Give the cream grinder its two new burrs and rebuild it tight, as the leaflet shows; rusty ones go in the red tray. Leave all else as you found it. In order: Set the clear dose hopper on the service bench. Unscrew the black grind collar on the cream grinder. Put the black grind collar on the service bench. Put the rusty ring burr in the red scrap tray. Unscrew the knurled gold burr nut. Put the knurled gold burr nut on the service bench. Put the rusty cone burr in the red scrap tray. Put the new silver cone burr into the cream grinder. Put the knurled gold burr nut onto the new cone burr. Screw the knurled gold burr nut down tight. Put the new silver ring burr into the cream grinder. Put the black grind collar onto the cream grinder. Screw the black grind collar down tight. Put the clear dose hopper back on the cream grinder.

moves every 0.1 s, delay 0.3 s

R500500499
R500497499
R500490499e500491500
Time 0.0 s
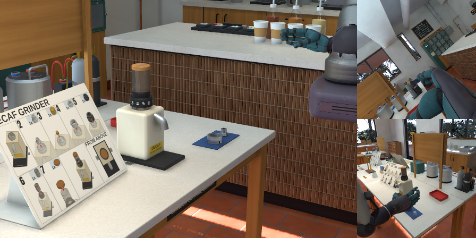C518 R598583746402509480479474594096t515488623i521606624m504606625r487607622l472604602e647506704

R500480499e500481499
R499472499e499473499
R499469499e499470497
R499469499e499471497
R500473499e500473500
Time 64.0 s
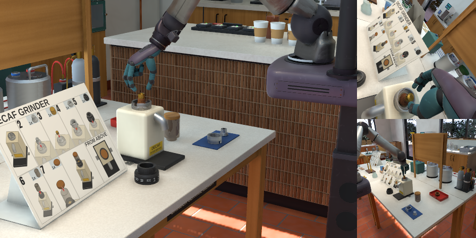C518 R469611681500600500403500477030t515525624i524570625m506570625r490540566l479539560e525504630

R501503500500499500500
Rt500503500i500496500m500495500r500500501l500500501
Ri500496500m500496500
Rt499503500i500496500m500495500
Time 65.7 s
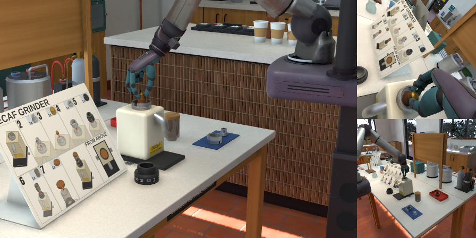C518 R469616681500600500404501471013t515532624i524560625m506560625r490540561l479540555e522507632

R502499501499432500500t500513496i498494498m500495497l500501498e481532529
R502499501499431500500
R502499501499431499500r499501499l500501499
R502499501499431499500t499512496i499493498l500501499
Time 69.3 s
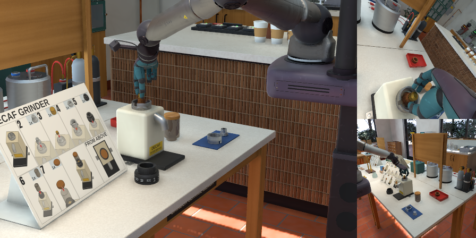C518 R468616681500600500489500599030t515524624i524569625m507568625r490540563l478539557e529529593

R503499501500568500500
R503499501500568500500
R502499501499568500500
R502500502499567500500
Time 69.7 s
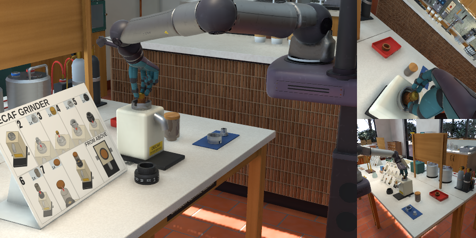C518 R468616680499600500559500581030t515524624i524569625m507568625r490540566l479539560e520544600

R502499502498567500500e482485569
R502499502498567500500e489470570
R502497501498568501500e496460565
R501497500499568501500
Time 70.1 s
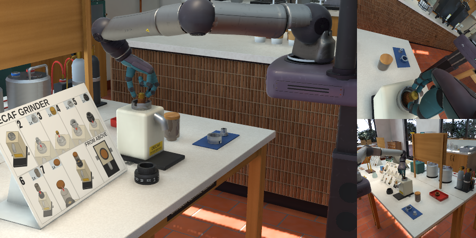C518 R468616681499600502599500514030t515524624i524569625m507568625r490540566l479539560e510547620

R501497500499568501500
R501498500499568501500
R501498500499568501500
R501498501500568502500
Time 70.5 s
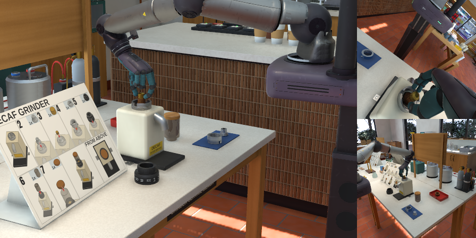C518 R469616681500600501579500439030t515524624i524569625m507568625r490540566l479539560e507537640

R501499500500568502500
R501499500500568501500
R502499500500568501500
R502498501500567501500
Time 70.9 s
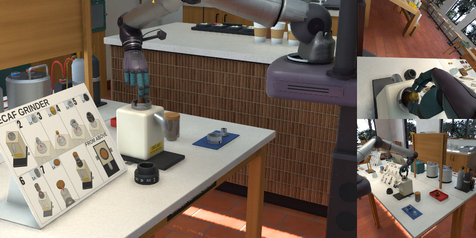C518 R469616681501600501512501401030t515524624i524569625m507568625r490540566l479539560e510528644

R502498501500567501500
R502498501501567501500
R502499501501567501500e523481453
R502499501501567501500
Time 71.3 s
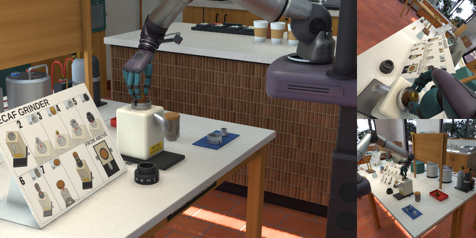C518 R468616680501600500437500423030t515524624i524569625m507568625r490540566l479539560e514518637

R502499501501565501500e525490451
R502498501501554501500
R502498501501539500500t500505500i500495500m500496500
R501498501501522500500
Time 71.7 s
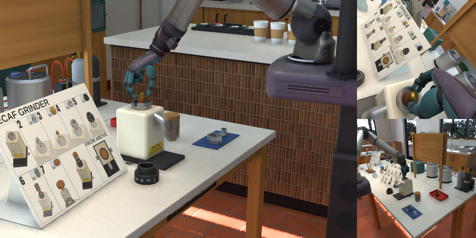C518 R468616681500600499400500491030t515524624i524569625m507568625r490540566l479539560e522510623

R501499501501511500500i500495500m500495500
Rt500504500i500495500m500495500
R501500500501501500500t500504500i500495500m500495500
Ri500495500m500495500
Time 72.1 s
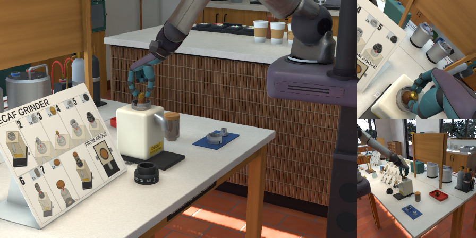C518 R469616681500600499410500543023t515528624i524565625m507565625r490540566l479539560e528507614

R501499500t500499500i500499500m500495500
Rt500503499i499498499m500499499
Rt501509497i499495498m499498498r500500498l500500498
Rt501509498r500500497l501500497
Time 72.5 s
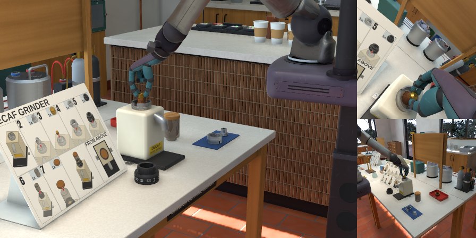C518 R469616681500600500411500546015t515531624i524561626m507560625r490540566l479539560e528507613

R501499500500499500500t501509498m500497499r500500497
R501499501500495500500t501509498m500496499r500500497l501501497e497504499
R501499501500487500500t501510497i499494498r500500497e494506502
R501499500500473500500m500496498r500500497l500500498
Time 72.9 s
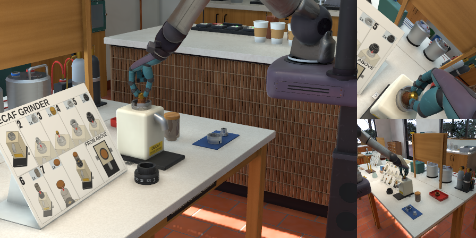C518 R469616681500600500411500546013t515532624i524560625m506560625r490540564l479539557e528507613

R501500500499456500500r500500497l500500498e482510525
R501499500499443500500t501511497i499493498m500496498l500500498
R502499501499436500500r500501497l500501498
R502499501499433500500l500501498e475517548
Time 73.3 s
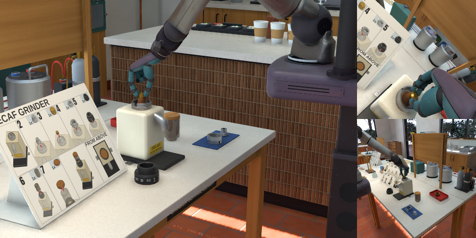C518 R468616681501600501404500527013t515532624i524560625m506559625r490540560l479540555e527508614

R502500500499433500500t501513496m500495498
R502500500499433500500t501514496i498493498r500501499l500501499
R502499500499433499500
R502499501499432499500r499502499
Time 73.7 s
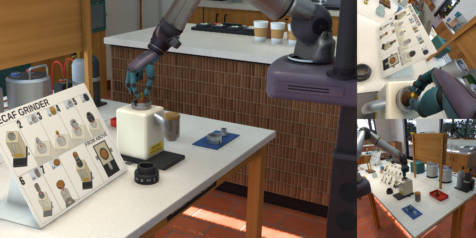C518 R468616681500600501411501455012t515532624i524559625m506559625r490541557l478541552e519512628

R502500501499432499500e485533524
R502500501499433499500
R502500501499434499500
R502500501499434499500
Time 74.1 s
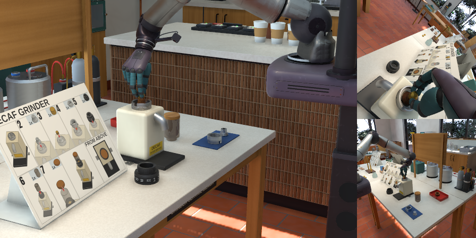C518 R468616681500600501471501404012t515532624i524560626m506559625r490542556l478542551e513520641

R502500501499433499500
R502500501500433499500
R502499501500433500500
R502499501500433500500
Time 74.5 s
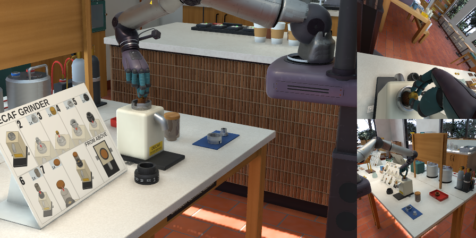C518 R468616681500600500548500412012t515532624i524560626m506559625r490543556l478542551e509531645

R501499501500433499500
R501499501501433499500
R501500501501433499500e515502439
R501500501500432499500e522512427
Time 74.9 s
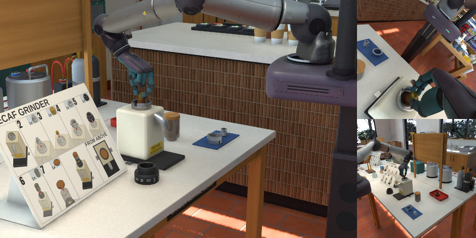C518 R469616680499600500596501473012t515532624i524560626m506559625r490543556l478542551e508536637

R501499501500432499500e528517424
R501499501500432500500e533516428
R501499501501433500500
R501498501501433500500
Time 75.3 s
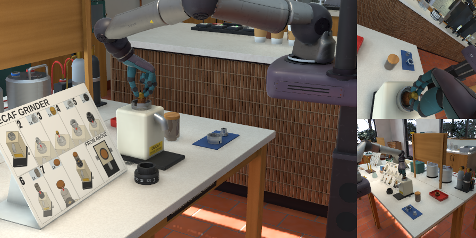C518 R469616681500600499587500550012t514532624i523559626m506559625r490543556l478542551e512537618

R501499501501433500500
R501499501501440500500
R501499500501453500500
R501498500502470501500t501507498i499496499m500498499
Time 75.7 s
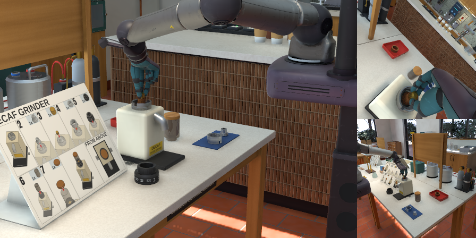C518 R469616681500600499525501597012t514532624i523559626m506559625r490543556l478542551e524537597

R501499500501484501500t499500500i500499500m500501500
Rt499498500i500502500m500502500
Rt500496500i500504500m500504500
Rt500493500i500510500m500509500r500499502l500499501
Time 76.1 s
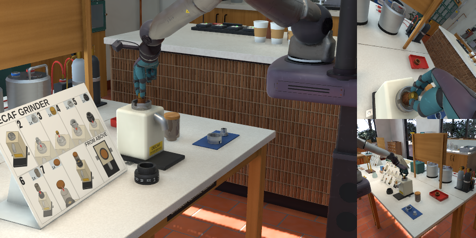C518 R469616681500600500473500596013t515531624i523560626m506559625r490543556l478542551e530522597

R501499501500500500500i500508499r501497503l500499504
Rt500498500r500498506l500499503
Ri500501500r500499504l501499505
R501499501500501500500
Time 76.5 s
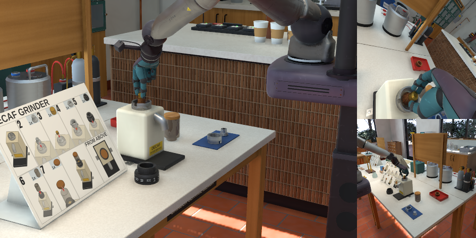C518 R469616681500600500470500595026t515526624i524567626m506566625r490542557l478541552e530519598

R501499500500508500500r500500502l501499504
R501499500500518500500r500500502
R501500500500536500500r500500502
R501500500500552501500r500500502l500500501
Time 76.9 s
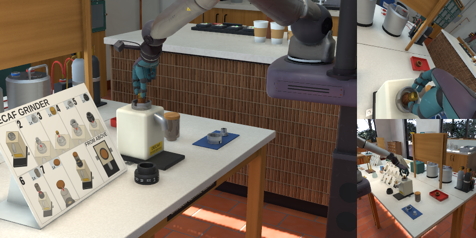C518 R469616681500600500471500596030t515525624i524569626m506569625r490540562l479540557e530519598

R501500501500562501500r500500502
R502499501500566500500
R503499501500567500500
R503499501500568500500
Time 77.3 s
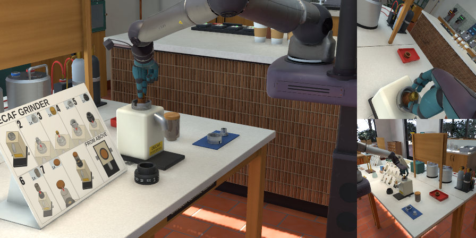C518 R468616681500600500514500599029t515525624i524569626m506569625r490540565l479539559e527532594

R502499501500568500500
R502500501499568500500
R502500501498568500500
R502499502498568500500e483490567
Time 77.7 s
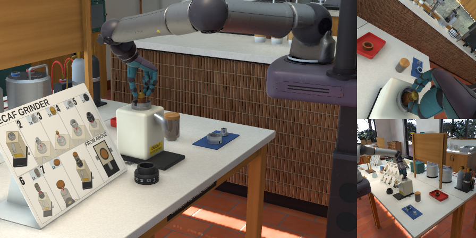C518 R468616681499600501580500560029t515525624i524569626m506569625r490540566l479539560e517544605

R502499502498568500500e490474568
R502498501499567501500e496464562
R501497500499568501500e502463552
R501497500499568501500
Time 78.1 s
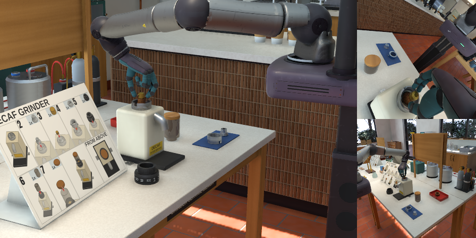C518 R469616681500600501599500484029t515525624i524569626m506569625r490540566l479539560e508545626

R501498500499568501500
R501498500499568501500
R501498500499568501500
R501498500500568502500
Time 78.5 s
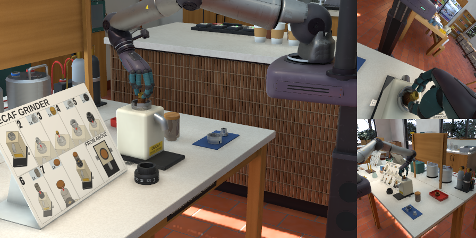C518 R469616681501600501558501418029t515525624i524569626m506569625r490540566l479539560e508534643

R501499500500567502500
R502499501500567501500
R502499501500567501500
R502499501500567501500
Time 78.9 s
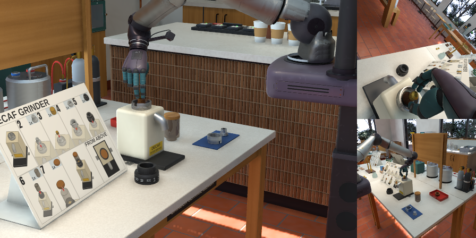C518 R468616681501600500481501402029t515525624i524569626m506569625r490540566l479539560e511524644

R502499501501567501500e520477458
R502499501501567500500
R502499501501568500500
R502498501501565501500e525489452
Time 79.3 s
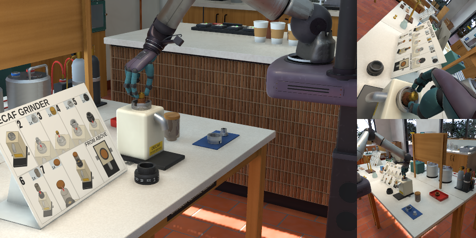C518 R468616681500600500417500445029t515525624i524569626m506569625r490540566l479539560e517514636

R503498501501554501500
R502498501502539501500t500505500i500494500m500496500
R501498501502522500500
R500499500501510500500t500505500i500494500m500496500
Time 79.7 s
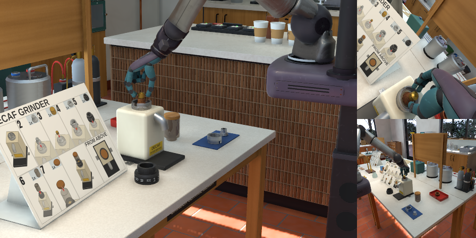C518 R468616681500600499402501520029t515525624i524569626m506569625r490540566l479539560e524508621

Rt500504500i500494500m500496500
Rt500504500i500494500m500496500
Rt500499500i500494500m500496501
Ri500499499m500496500
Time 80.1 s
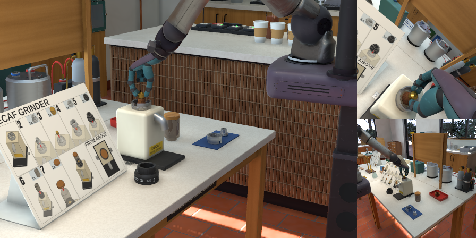C518 R469616681500600500411500545019t515530624i524563626m506565625r490540566l479539560e528506615

Rm500495500
Rm500494500
Rt501506499i499495499m500498499
Rt501512497i499492498m500496497r500500498l500500498
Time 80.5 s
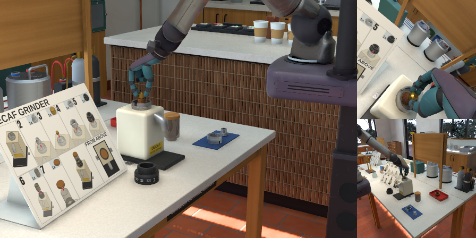C518 R468616681500600500411500545016t514529625i524560626m506560626r490540566l479539560e529506615

Rt502516496i498490498m500494496r500500497l501500497
R502499500500498500500t501510497i499493498m500495497r500500497
R502499500500492500500r500500497l501501497
R502499501500482500500r500500497e493507504
